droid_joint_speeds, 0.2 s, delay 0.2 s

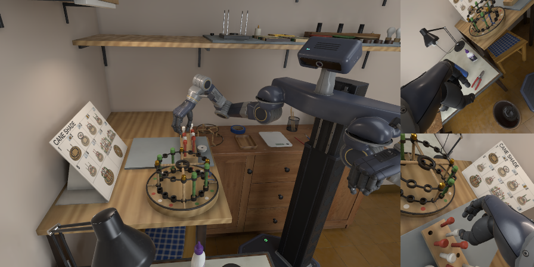R joints 81 77 -51 105 79 -93 9, 434 -380 168, 1 1 -100, 99 11 1, 28, tips 14 25 124, 24 68 126, 6 68 125, -10 40 66, -21 39 59. L joints 101 84 -30 121 126 -105 0, 248 299 232, 0 -1 -100, -82 57 0, 7, tips 15 -31 125, 15 -62 125, 6 -44 74, -10 -41 66, -21 -39 59. Torso joints 557. Base. Camera 892 497 639, -48 -76 -44, -85 52 3

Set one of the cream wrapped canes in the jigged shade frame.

[0.09, -0.04, -0.10, 0.04, 0.00, 0.09, -0.03, 0.71, 0.000, 0.000, 0.000, 0.000, 0.000, 0.000, 0.000, 0.000, 0.000, 0.000, 0.000, 0.000, 0.000, 0.000, 0.000, 0.01, -0.03, -0.01, 0.02, -0.02, 0.00, -0.01, 0.93, 0.000, 0.000, 0.000, 0.000, 0.000, 0.000, 0.000, 0.000, 0.000, 0.000, 0.000, 0.000, 0.000, 0.000, 0.000, 0.009, 0.000, 0.000, 0.00]
